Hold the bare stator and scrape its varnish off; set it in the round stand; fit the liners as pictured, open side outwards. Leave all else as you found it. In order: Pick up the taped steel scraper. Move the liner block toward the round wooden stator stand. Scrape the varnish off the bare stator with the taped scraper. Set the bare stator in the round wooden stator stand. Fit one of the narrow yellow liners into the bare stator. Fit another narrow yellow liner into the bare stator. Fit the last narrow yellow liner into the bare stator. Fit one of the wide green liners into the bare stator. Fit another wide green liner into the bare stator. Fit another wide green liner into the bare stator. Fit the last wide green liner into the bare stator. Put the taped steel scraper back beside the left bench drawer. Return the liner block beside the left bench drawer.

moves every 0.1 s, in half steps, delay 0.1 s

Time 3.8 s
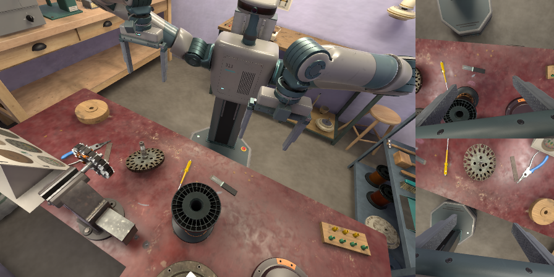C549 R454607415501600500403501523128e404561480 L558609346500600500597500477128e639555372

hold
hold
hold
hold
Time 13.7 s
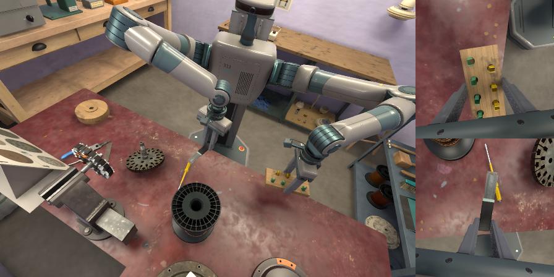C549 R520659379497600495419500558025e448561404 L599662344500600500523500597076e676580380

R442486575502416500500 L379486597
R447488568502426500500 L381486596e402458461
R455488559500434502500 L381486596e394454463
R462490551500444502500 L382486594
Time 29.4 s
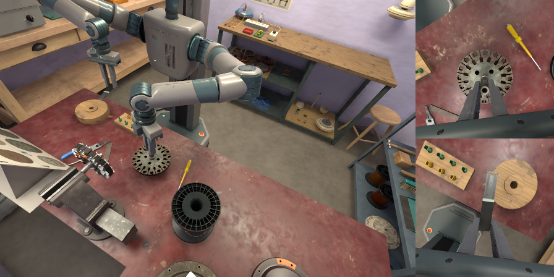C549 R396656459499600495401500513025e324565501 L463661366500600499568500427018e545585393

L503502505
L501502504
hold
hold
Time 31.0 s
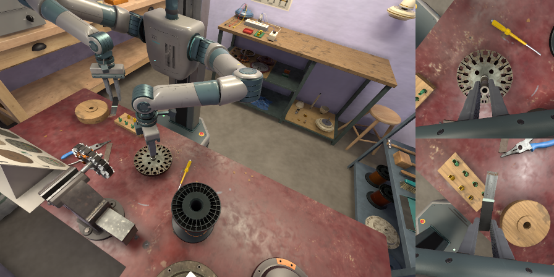C549 R407662437501600496403500477025e334571482 L464663367500600500543500410018e546588392

R565528378496442499500e570548412
R565528378496442499500
R565528378496442499500
R565530382498444500500
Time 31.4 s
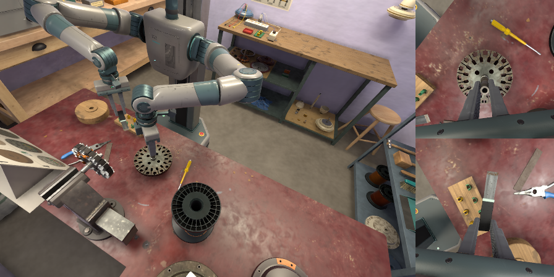C549 R418666418503600497414500448025e346578468 L464663367500600500542500409018e545588392

R554542400498452500500
R543554422496462499500
R531562448
R524558467496488499500
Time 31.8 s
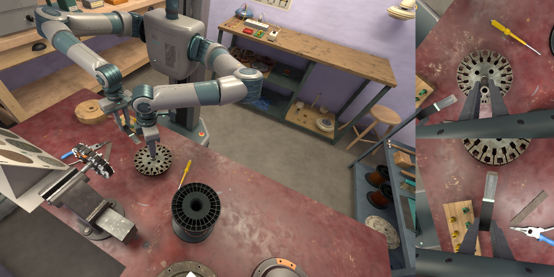C549 R426673402504600497430501428025e357587457 L464663367500600500542500409018e545588392

R522540476
R523520479
R520498484497500497500
R513484489495500495500e504496499
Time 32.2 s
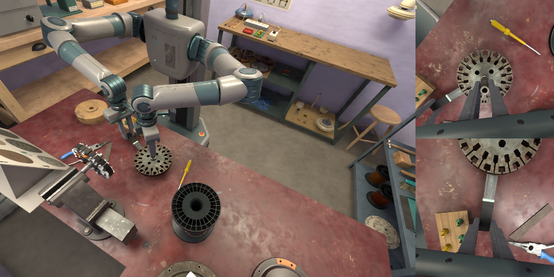C549 R430680398504600496433500426025e362593453 L464663367500600500542500409018e545588392

R508468494489500487500e478488513
R505456495482500481500
R510442492475500474500
R515434489470500468500
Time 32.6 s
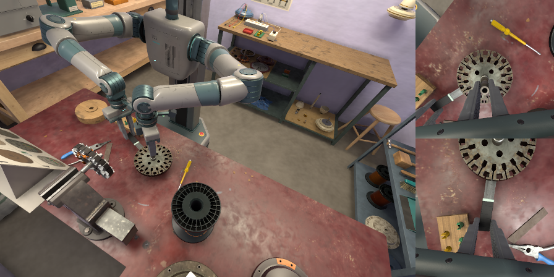C549 R431676396509599491433500426025e361592454 L464663367500600500542501409018e545588392

R520432484469500464500
R525432479467500464500
R530438476469500464500
R533442471469500466500
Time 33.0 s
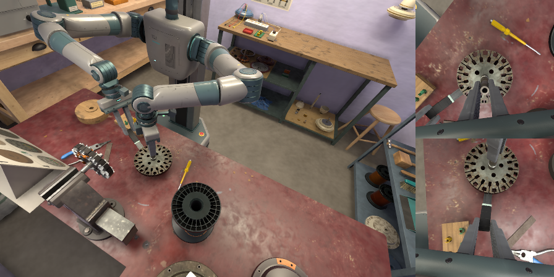C549 R434666394526593476433500426025e351591460 L464663367500600500542500409018e545588392

R535450471471500467500
R533458473472500469500
R526470477477500474500
R518478486484500482500
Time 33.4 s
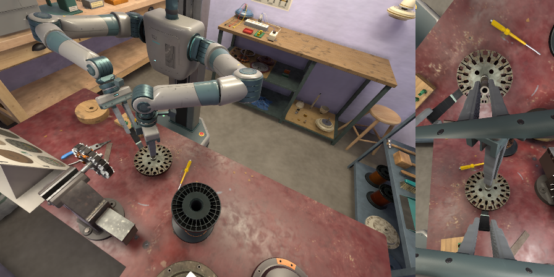C549 R440659389541583463433500426025e344595464 L464663367500600500542500409018e545588392

R504484499
R489486512
R480486522499500498500
R473486527503500503500
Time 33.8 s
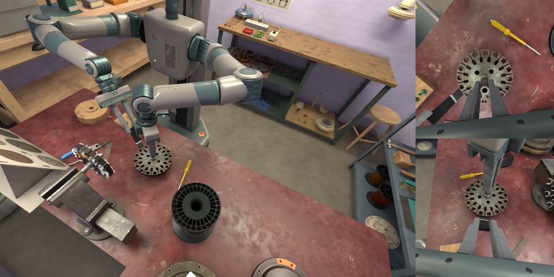C549 R441657388546579458433500426025e342597466 L464663367500600500542500409018e545588392

R476488523513500513500e513462497
R483490519523500526500
R492492508531500536500
R497492503536500541500
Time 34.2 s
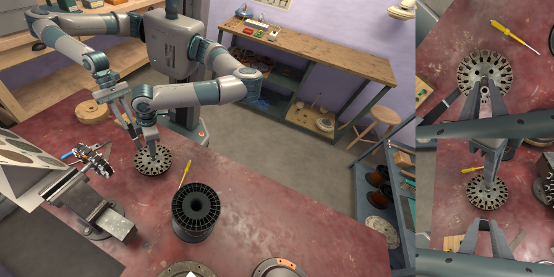C549 R437655391540585464433500426025e341593467 L464663367500600500542500409018e545588392

R502492500538500542500
R504490501536500539500
R504490501529500533500e597498445
R502490500524500528500e578540448
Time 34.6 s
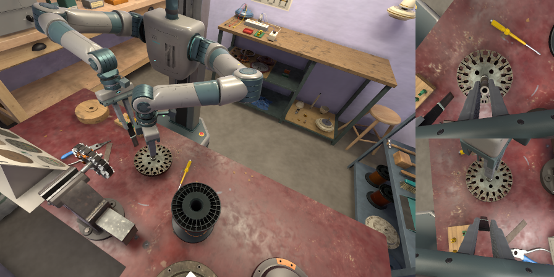C549 R437654391520596483433500426025e357584458 L464663367500600500542500409018e545588392

R501494502518500521500e556572454
R500496502513500515500e544576461
hold
R499498504503500505500
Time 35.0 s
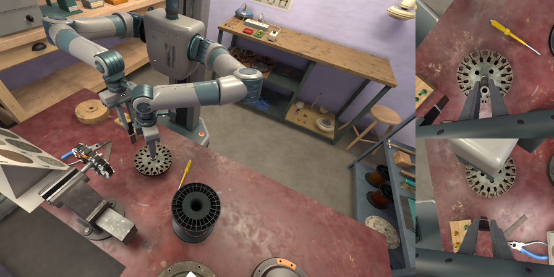C549 R438653391509599493433500426025e367591451 L464663367500600500542500409018e545588392

hold
R499498504
hold
R500498502502500500500
hold
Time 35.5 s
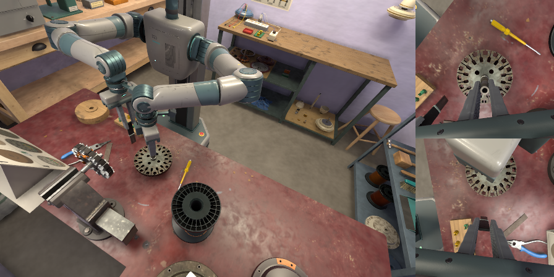C549 R438653391507600494433500426025e368594450 L464663367500600500542500409018e545588392

hold
hold
R498504501500500502508
R500512502
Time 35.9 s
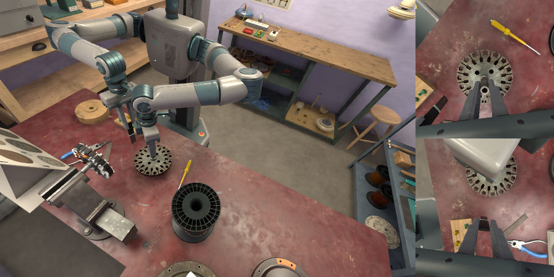C549 R438654391507600495433501426025e369594450 L464663367500600500542500409018e545588392

R500526502
R499534504
R497540503498500500508
R497546503
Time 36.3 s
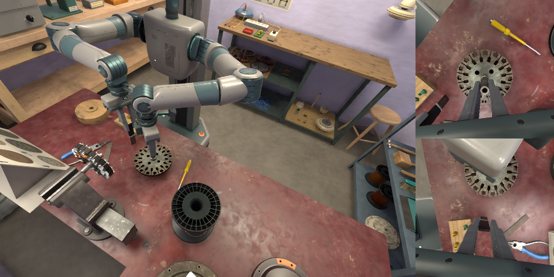C549 R438657391506600494433500426026e369595449 L464663367500600500542500409018e545588392

R498552501
R500554502
R500550502
R500538502
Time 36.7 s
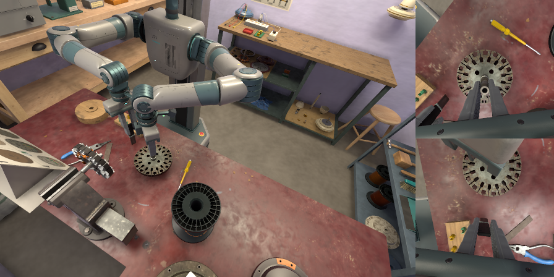C549 R438663391506600494433499426026e368599449 L464663367500600500542500409018e545588392

R500518502500500500508
R499492504
R499458504
R500434502499502498500
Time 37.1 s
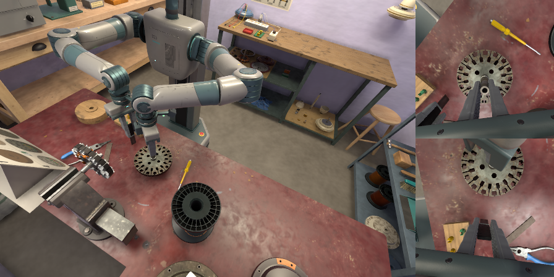C549 R438666391506600494433499426026e368601449 L464663367500600500542500409018e545588392

R506426493494506492500
R512434482490510483500
R524452467483514476500
R531470454477518468500
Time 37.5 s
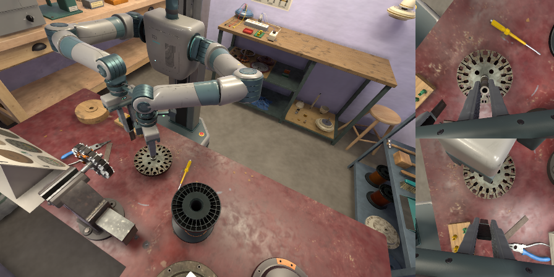C549 R439655389510599490431500428026e367596450 L464663367500600500542500409018e545588392

R534482452477518468500
R530492458478516470500
R524494469483512476500
R516496477486510480500
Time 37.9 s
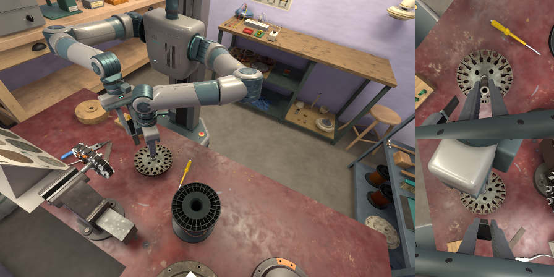C549 R444653382525594477425504435026e363599451 L464663367500600500542500409018e545588392

R509498488
R505496495
hold
hold
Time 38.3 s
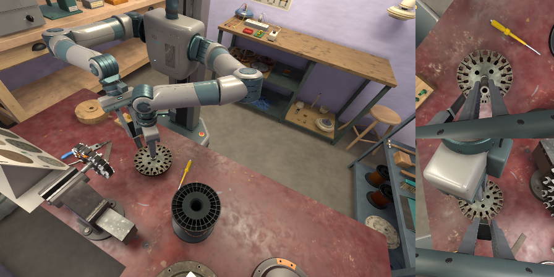C549 R446653379530591472423506437026e361603452 L464663367500600500542500409018e545588392

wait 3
R497498503
hold
R495498503
R497498503
hold
hold
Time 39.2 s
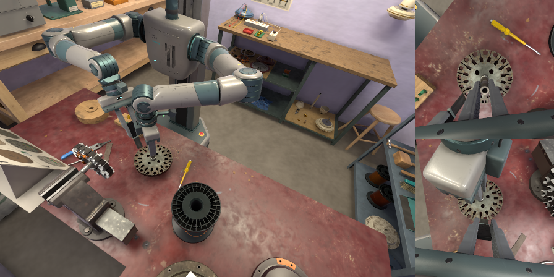C549 R445653379530591472423506437026e360603452 L464663367500600500542500409018e545588392

R500498502500500500490
R502502500498500500500
R506504501497500497500
R506508501
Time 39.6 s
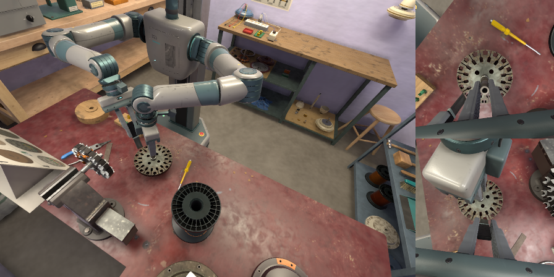C549 R445653379530591472423506437025e361603452 L464663367500600500542500409018e545588392

R502508500
R500508502
R500508502
R500506502
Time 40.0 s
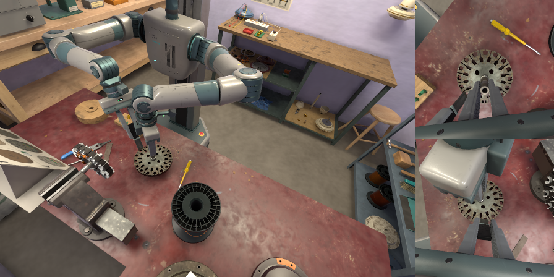C549 R446655379531590471423506437025e360604452 L464663367500600500542500409018e545588392

R500506502
R499506504
R499508504
R499508504
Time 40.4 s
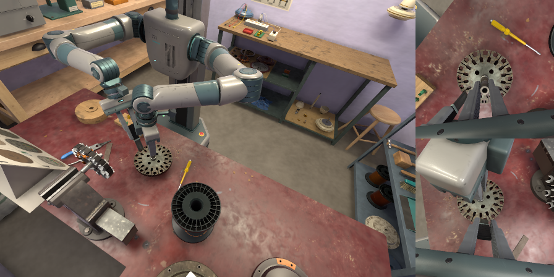C549 R446656379531590471423506437025e360605452 L464663367500600500542500409018e545588392

R500498502 L500488502
hold
R500496502
hold
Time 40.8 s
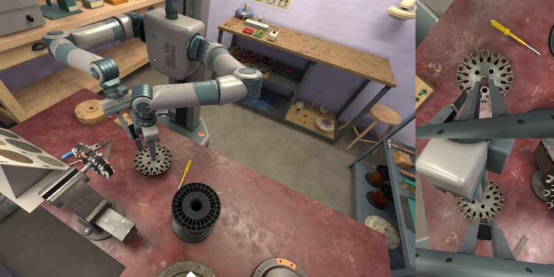C549 R446656379531590471423507437025e360605452 L464663367500600500542500409018e545588392

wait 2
R499500504 L499490504
L499492504
hold
R499500504
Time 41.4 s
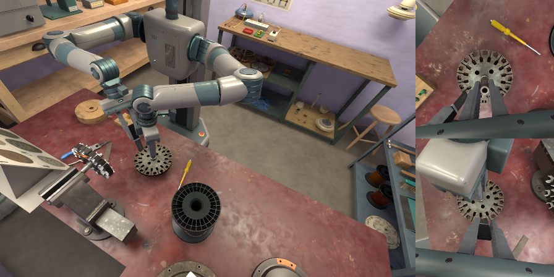C549 R446656379531590471423506437025e360605452 L464663367500600500542500409018e546588392

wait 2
R501502504 L500496502
L500496502500498500500
R503502505500502500500 L500498502500490500500
R504502507500504500500 L500498502500476500500
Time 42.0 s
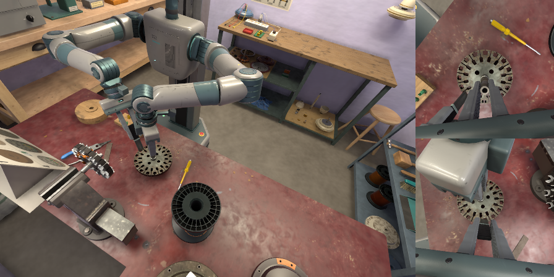C549 R446656379531590470423506437025e360605453 L464663367500600500542500409018e545588392

R506502512500508500500 L500498502500448500500
R509502514500512500500 L501498502500420500500
R510500519502516500500 L499498504500394500500e492492500
R513502522502518500500 L500498502500376500500
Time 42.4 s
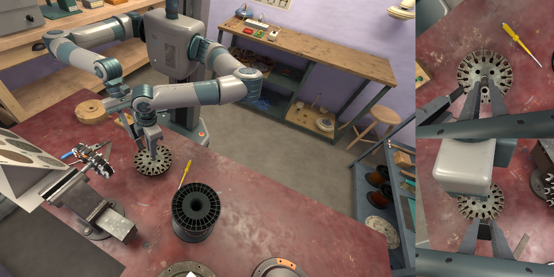C549 R447656380530590468420506441025e360605453 L464663367500600500566500425018e545588392

R515502522502518500500 L500498502500366500500e492488500
R517502523502520500500 L500498500500360500500e494488501
R518502521502520499500 L500498502500358500500e494488501
R518502521502520499500 L500498500500358502500e493486503
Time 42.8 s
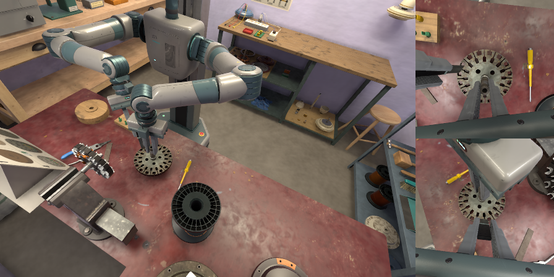C549 R449656383526590465414505449025e361603452 L464663367501600500599499487018e544585392

R520502519502520499500 L500498502500358502500
R522502520502520499500 L500496500498358501500e493484503
R523502518502520500500 L500496502498358500500e491484502
R523502518502520500500 L500496502498358500500e491482502
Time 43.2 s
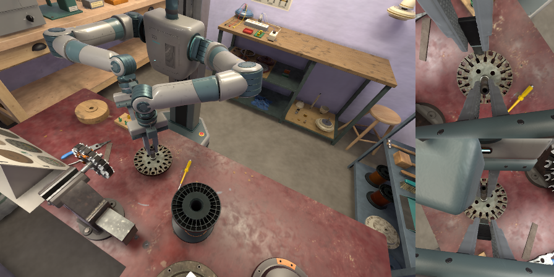C549 R452656385523590463409506459025e363602451 L464663367500600500580500560019e544583393

R523502518502520500500 L500496502498358501500e491480504
R523500516500522498500 L500498502498356501500
R524500514500522498500 L500498500500356502500e491482504
R522500511500520498500 L500496500500356502500
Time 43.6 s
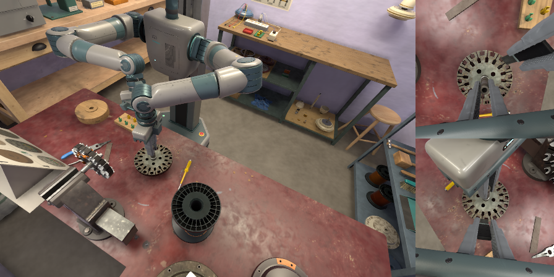C549 R456656388518590461405506470025e367600450 L464663367501600500515500599019e543580394

R524500512500520500500 L498496501500358500500e487480503
R526500510500520500500 L500496502500358500500e487478503
R526502510502520500500 L500496502500358500500
R527502508502520499500 L500496502500356500500e485476505
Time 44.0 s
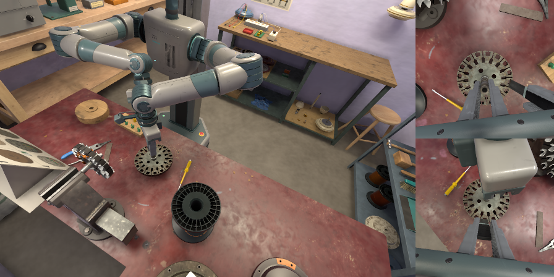C549 R459656389513590458402505481025e371598448 L464663367500600499442501582018e542576395

R527504506502520499500 L500496502500356500500
R525504506500520498500 L498496501501358502500
R528504504502520499500 L498496501500358502500e494500499
R526502504502520499500 L498496501500358502500
